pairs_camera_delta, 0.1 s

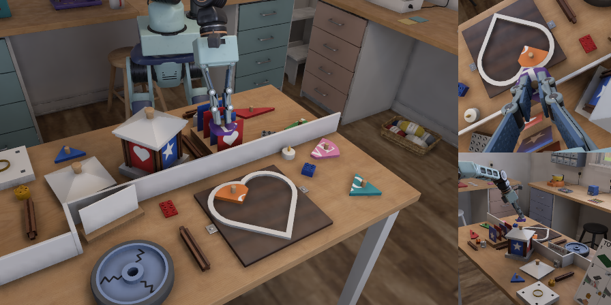R -17 -89 905, 10 98 16, -95 14 -26, 12. Base. Camera 674, 4 -79 -62

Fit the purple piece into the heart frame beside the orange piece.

position x=+12 y=+44 z=-33 rotation rx=-0.7 ry=-0.8 rz=-0.6 grip=-12
